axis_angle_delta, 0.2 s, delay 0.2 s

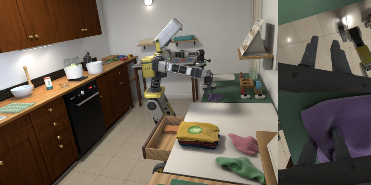R 439 -10 814, 8 1 -100, 99 6 8, 28. L 376 250 953, 0 0 -100, -59 -81 0, 24. Base. Camera 364 -1817 1501, -28 91 -31, 96 25 -14

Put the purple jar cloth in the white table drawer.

right position: 0.8 -0.1 -0.3; rotation: -0.05 -1.00 -0.07 3.0; gripper: 1.7
left position: 0.1 0.0 0.0; rotation: -0.02 0.74 0.68 0.2
base: 0.0 0.0 0.0
